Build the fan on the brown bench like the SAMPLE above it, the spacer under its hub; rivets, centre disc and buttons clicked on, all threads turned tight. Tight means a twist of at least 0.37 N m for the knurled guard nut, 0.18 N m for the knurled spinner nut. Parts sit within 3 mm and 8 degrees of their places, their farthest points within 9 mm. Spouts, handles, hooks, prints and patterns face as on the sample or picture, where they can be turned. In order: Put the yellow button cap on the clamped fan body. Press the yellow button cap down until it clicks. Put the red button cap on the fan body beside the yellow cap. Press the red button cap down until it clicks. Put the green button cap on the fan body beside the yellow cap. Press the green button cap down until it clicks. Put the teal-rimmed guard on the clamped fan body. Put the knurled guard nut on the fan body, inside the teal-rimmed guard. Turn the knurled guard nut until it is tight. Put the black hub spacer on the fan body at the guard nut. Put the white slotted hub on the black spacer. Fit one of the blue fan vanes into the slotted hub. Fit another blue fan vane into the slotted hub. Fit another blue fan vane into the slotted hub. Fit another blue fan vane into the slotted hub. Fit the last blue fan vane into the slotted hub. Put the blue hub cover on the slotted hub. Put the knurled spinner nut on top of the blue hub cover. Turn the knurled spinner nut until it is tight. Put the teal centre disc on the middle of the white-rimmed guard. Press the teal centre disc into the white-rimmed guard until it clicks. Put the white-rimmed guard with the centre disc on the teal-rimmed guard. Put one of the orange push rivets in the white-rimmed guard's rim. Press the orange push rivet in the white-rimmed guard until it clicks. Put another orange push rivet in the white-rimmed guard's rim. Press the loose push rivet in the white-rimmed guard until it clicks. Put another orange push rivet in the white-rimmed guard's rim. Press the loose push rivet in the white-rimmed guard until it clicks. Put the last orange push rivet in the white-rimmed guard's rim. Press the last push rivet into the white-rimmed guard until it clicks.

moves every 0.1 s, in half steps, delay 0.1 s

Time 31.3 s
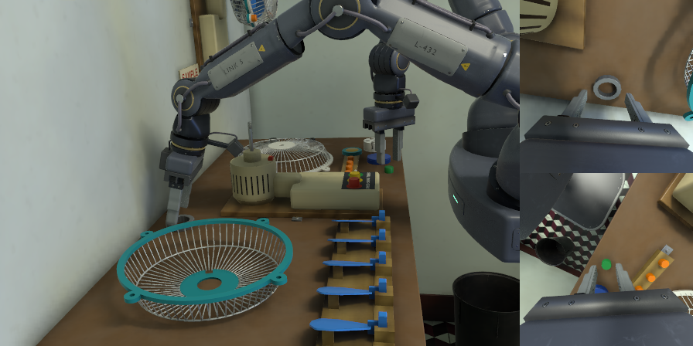C518 R565594541500600500408500461034e597467563 L449594484473596503488500401070e529502452

R500510498
R500520498
R500524498
R502520498500498498500
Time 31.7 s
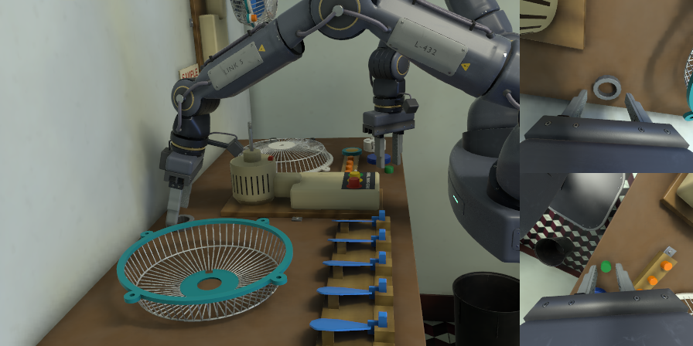C518 R565597541500600500408500461034e593468563 L449594484473596503488500401070e529502452

R502512498
R502504498
hold
hold
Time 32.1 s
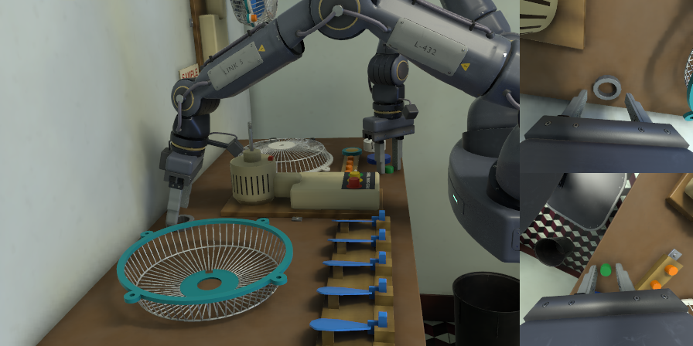C518 R565600541501600500408501460034e589470562 L449594484473596503488500401070e529502452

R502498500500500502480
hold
hold
hold
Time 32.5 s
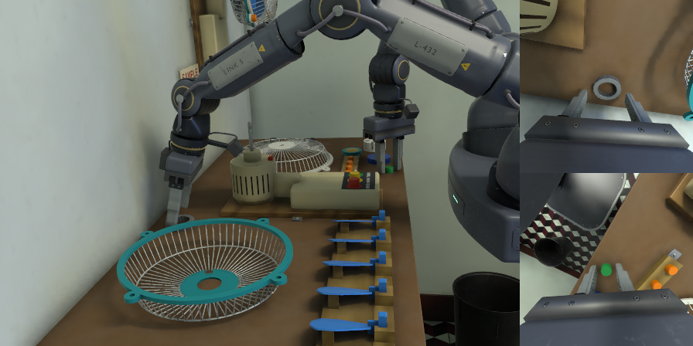C518 R565600541500600500408500460034e590470562 L449594484473596503488500401070e529502452

hold
hold
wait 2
R500480498
R495460493
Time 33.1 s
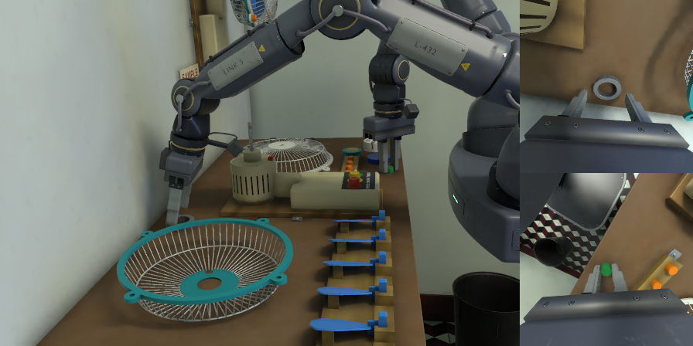C518 R565600541500600500408500460020e590470562 L449594484473596503488500401070e529502452

R482450475
R465446454
R453452433e488498486
R445462418e463506480
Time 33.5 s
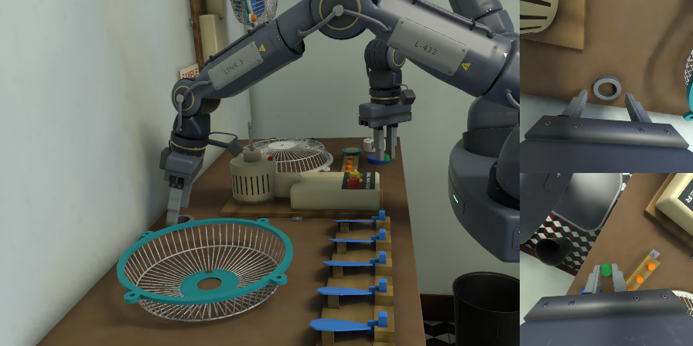C518 R561590536500600500408500460020e597466562 L449594484473596503488500401070e529502452

R442468411e450510469
R444470409e449510463
R448472414e450512461
R452476423e455512464
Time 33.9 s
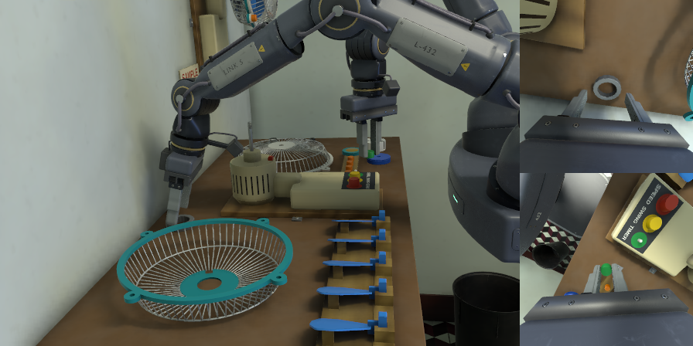C518 R548582517500600500408500460020e588468555 L449595484473596503488500401070e528502452

R462486439
R474494459
R489498480
hold
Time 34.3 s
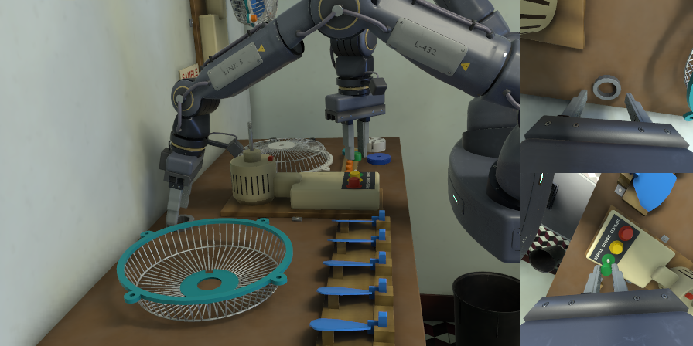C518 R539579503500600500408500460020e580470548 L449595484473596503488500401070e529502452

hold
hold
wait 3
R502498502
hold
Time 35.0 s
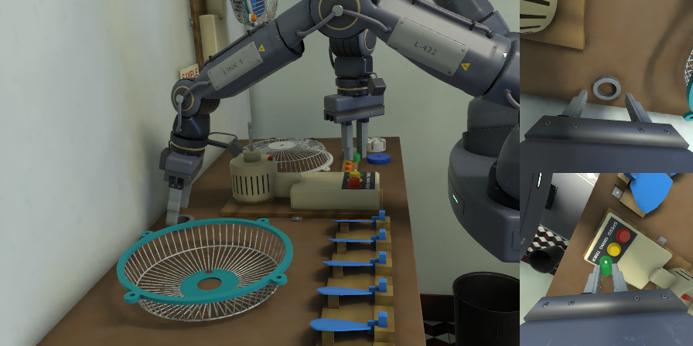C518 R539579502500600500408500460020e580470548 L449594484473596503488500401070e529502452

hold
hold
R504514499 L502508498
R505528497 L502518498
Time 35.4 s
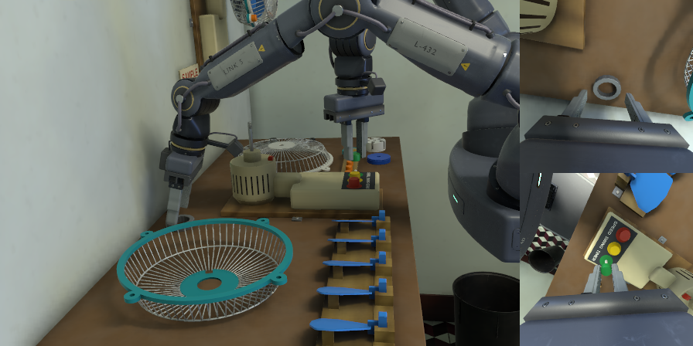C518 R539579503500600500408500460020e580470548 L449595484473596503488500401070e529502452

R502526498 L502520498502498502500
R502518498 L502516500
R502512500 L502510500500500500500
R502510500
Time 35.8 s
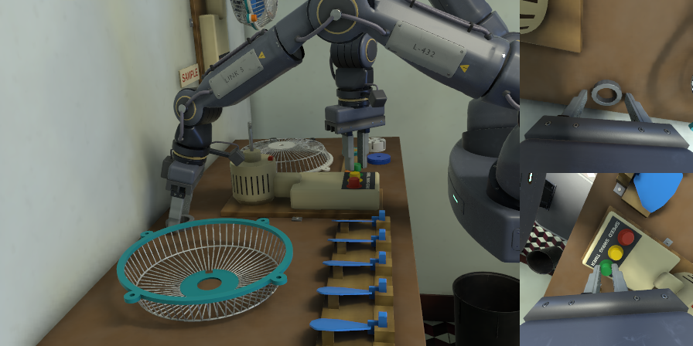C518 R539584502500600500408500460020e577472546 L449599484472596503489500401070e528503453

R502506500
R502502500
hold
L502498498500500500478
hold
L502498500
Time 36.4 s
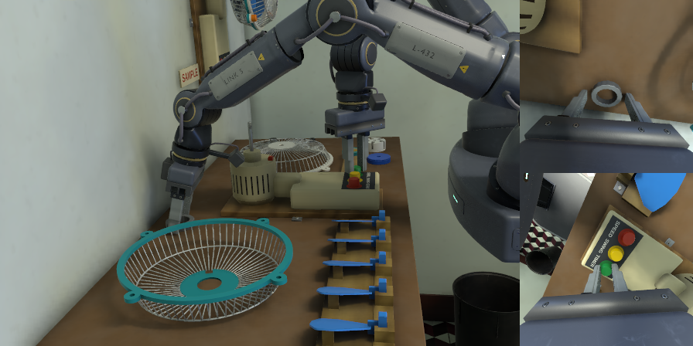C518 R539586502500600500408500460020e576472546 L449599484473596503489500401070e528504453

hold
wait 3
L502498500500500500493
hold
hold
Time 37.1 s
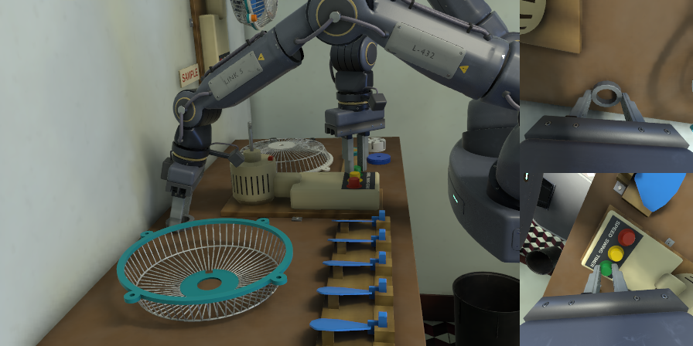C518 R539586502500600500408500460020e576472546 L449599484473596503489500401054e528504453

R502500500500500500510 L504480499500500500504
R502498500500500500507 L509462495
R502486500 L527456482500500498500
R502476500 L550456466499500494500
